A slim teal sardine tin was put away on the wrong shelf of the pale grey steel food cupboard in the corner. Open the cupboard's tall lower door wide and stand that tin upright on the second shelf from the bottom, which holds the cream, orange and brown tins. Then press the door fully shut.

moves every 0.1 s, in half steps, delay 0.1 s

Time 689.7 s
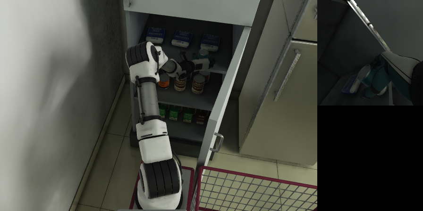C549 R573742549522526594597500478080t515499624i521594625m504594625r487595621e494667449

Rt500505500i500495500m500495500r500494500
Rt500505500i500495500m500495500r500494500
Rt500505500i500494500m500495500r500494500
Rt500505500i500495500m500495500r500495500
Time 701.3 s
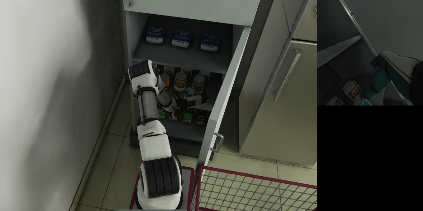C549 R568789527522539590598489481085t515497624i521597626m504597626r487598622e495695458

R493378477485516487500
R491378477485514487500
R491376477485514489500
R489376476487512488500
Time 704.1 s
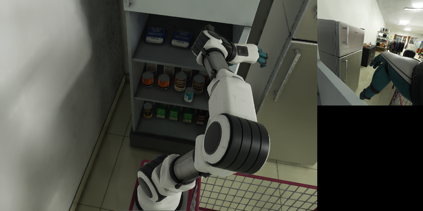C549 R587662438529586543595471494085t515497624i521597626m504597626r487598622e542616322

R545576448483476528500e566556442
R534580467485476527500
R522576485486478523500
R511560502489484516500
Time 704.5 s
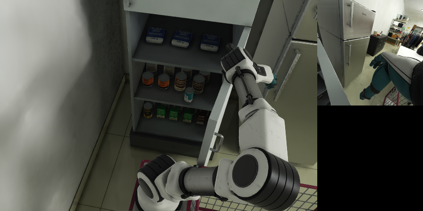C549 R594679429504594535599491514085t515497624i521597626m504597626r487598622e556628309

R503544514492488512500
R498526519496492509500
R494512520
R495502515
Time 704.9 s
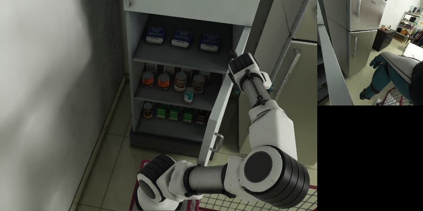C549 R594688432493595530598500522085t515497624i521597626m504597626r487598622e563630312

R496498509
R499498504
R500498500
hold
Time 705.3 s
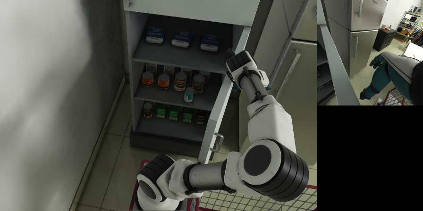C549 R593688434493595530598500522085t515497624i521597626m504597626r487598622e563629315

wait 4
R502500498
hold
hold
hold
R498496498
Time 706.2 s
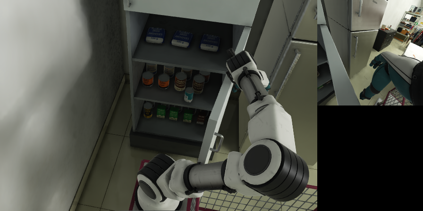C549 R593688434494595530598500522085t515497624i521597626m504597626r487598622e563629315

R494496499
R482498504502504500500
R471500506504508501500
R453498509509514502500
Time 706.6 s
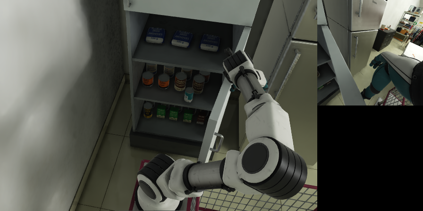C549 R590688435494595531598499520084t514498625i521597626m504597626r487598622e562628316

R437498513513520502500
R424500517516526501500t503495500
R416500521518530500500t502495499e450462537
R415500525520530500500t502494499
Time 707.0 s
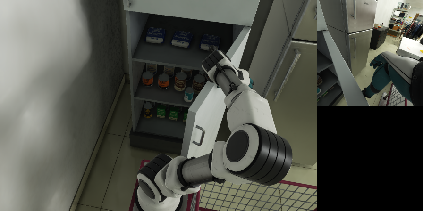C549 R576688438499591541600499504082t514500625i521597626m504597626r487598622e554622320

R415500532520528500500t502495499
R414500540520528500500
R415500546522528498500
R419498551522526496500
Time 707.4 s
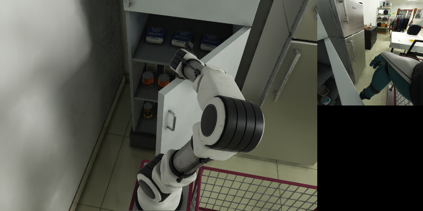C549 R558688446510584553598499482086t516496624i521597626m504597626r487598622e541613332

R419498555520524496500t500498500
R428500557519520494500
R431500561519520494500t499501500
R437500564519518494500
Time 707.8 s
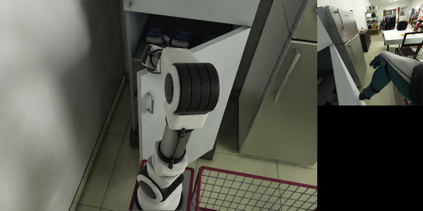C549 R541689459524575562594499465087t516495624i521597626m504597626r487598622e523607351

R440500569519516492500t499502500
R445500572518514490500
R448500576516514491500
R453500579517512493500
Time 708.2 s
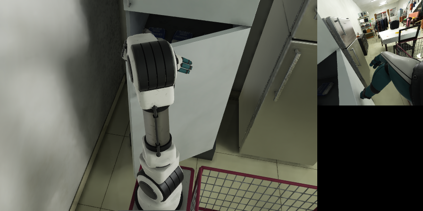C549 R529689475536564568589499454084t515498625i521597626m504597626r487598622e502607369

R457500582516510491500
R464500583518508490500t501497500
R466500586518508490500t501499500
R473498587516506491500
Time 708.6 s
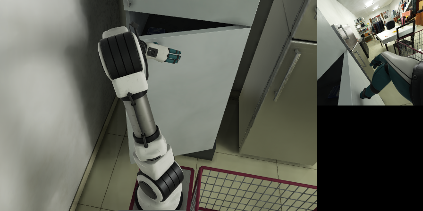C549 R519689493545552572585500447084t515498625i521597626m504597626r487598622e483614386

R479500586516506489500
R486500580514504489500
R489500576514502491500
R493496565513502493500
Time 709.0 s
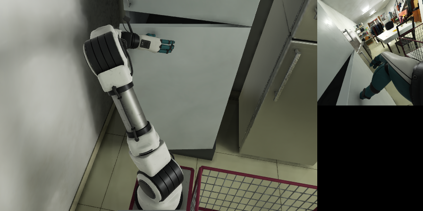C549 R515689512552541575582499443085t515497625i521597626m504597626r487598622e470626402

R495498558511500494500
R500498549509500494500
R502498540507500494500
R501498535507500494500
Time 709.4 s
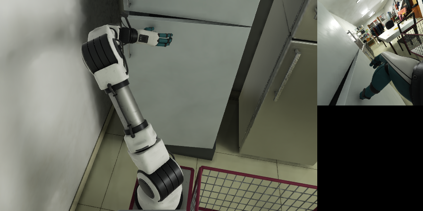C549 R514689525554533577582500442085t515497625i521597626m504597626r487598622e466635413

R502498528
R502496522504498497500
R504496518504498497500
R502496512504500497500
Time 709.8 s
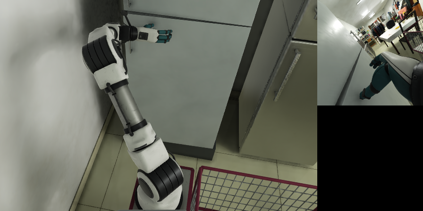C549 R514689531555529578582499443085t515497625i521597626m504597626r487598622e464640418

R503496505
hold
hold
hold
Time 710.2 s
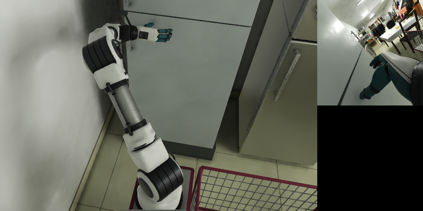C549 R514689533555527579582499442085t515497625i521597626m504597626r487598622e464642420

R502496500
R503496504
R504498507502500500500
R504498509
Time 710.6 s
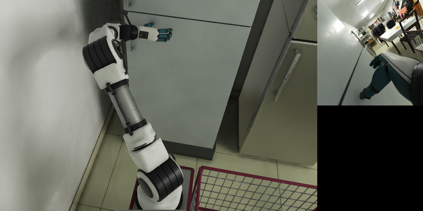C549 R514689534555527579582499443085t515497625i521597626m504597626r487598622e464642420

R504496509
R504494507
R504496507
R501498496
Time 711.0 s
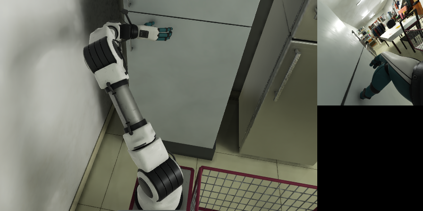C549 R514689536555527579582500443084t514498625i521597626m504597626r487598622e464644422

hold
hold
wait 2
R504496497
R500496492
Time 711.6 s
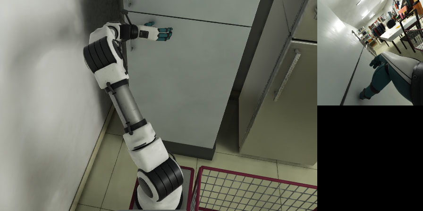C549 R514689535555527579582500443085t515497625i521597626m504597626r487598622e464643422

R498496478
R494494460
R490494441
R486496429
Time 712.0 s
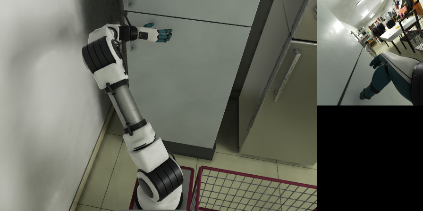C549 R513689531555527579582500443085t515497625i521597626m504597626r487598622e464641419

R484498422
R487498423
R487496427
R490496441
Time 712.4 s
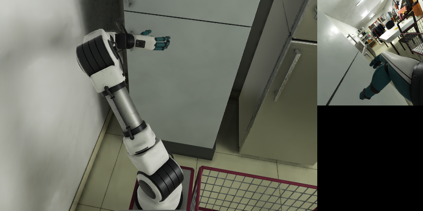C549 R510689516555527579582500443085t515497625i521597626m504597626r487598622e463633407

R493496456
R496498472
hold
hold
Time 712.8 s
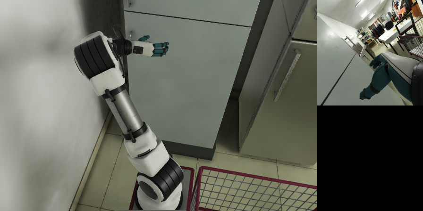C549 R508689506555527579582500443085t515497625i521597626m504597626r487598622e464628401

hold
hold
hold
hold
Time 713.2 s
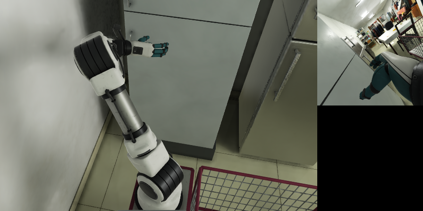C549 R508689506555527579582500443085t515497625i521597626m504597626r487598622e464628401

hold
hold
hold
hold
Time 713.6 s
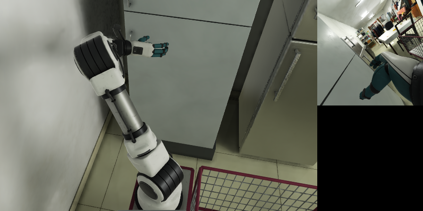C549 R508689506555527579582500443085t515497625i521597626m504597626r487598622e464628401

hold
hold
hold
hold
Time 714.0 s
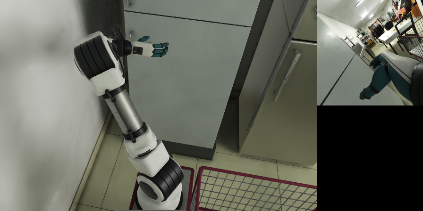C549 R508689506555527579582500443085t515497625i521597626m504597626r487598622e464628401

done
